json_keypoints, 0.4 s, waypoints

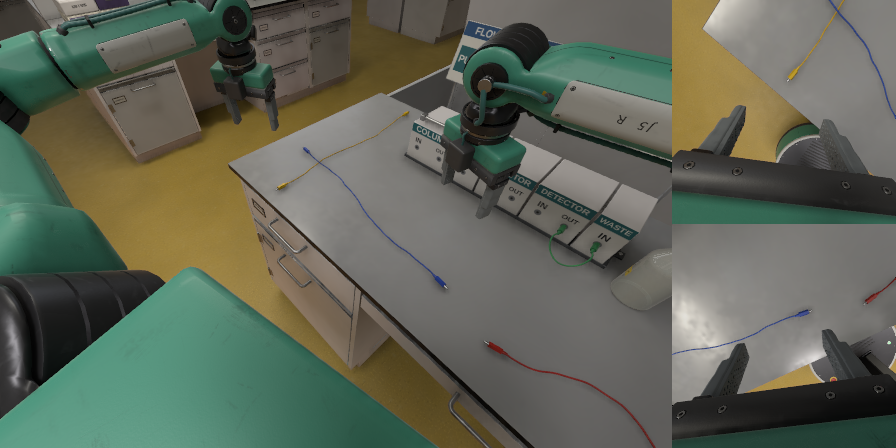R 550 84 225, 10 -7 -99, -51 -86 0, 80. L 518 546 221, 10 4 -99, 32 -95 -1, 81. Base. Camera 119 48 572, 54 38 -75, 57 -82 0
{"right": {"points": [537.6, 91.6, 343.8, 575.9, 126.9, 224.6, 524.3, 40.7, 224.9]}, "left": {"points": [506.6, 541.1, 340.8, 534.3, 498.0, 221.1, 502.3, 593.7, 221.8]}, "base": [0.0, 0.0, 0.000]}

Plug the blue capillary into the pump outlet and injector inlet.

{"right": {"points": [528.3, 96.1, 298.9, 578.5, 104.2, 181.5, 509.1, 49.3, 181.4]}, "left": {"points": [554.2, 543.1, 294.8, 597.8, 517.8, 177.2, 550.8, 593.3, 177.1]}, "base": [-0.1, 0.2, 0.001]}
